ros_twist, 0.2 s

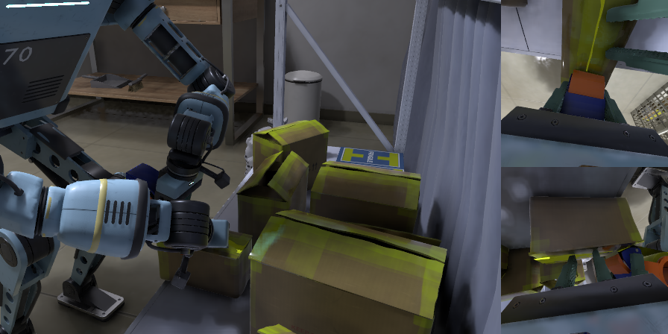R 484 57 418, -34 69 -64, -90 -44 0, 30. L 393 68 434, -26 -3 -97, 10 -99 0, 58. Base. Camera 917 -536 899, -44 80 -40, 88 48 0

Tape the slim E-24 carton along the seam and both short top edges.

right_twist: {linear: {x: 0.000, y: 0.000, z: 0.000}, angular: {x: 0.00, y: 0.00, z: 0.00}}
right_gripper: {position: 0.030}
left_twist: {linear: {x: -0.015, y: -0.003, z: -0.002}, angular: {x: -0.08, y: 0.70, z: -0.01}}
left_gripper: {position: 0.048}
cmd_vel: {linear: {x: 0.000, y: 0.000}, angular: {z: 0.00}}
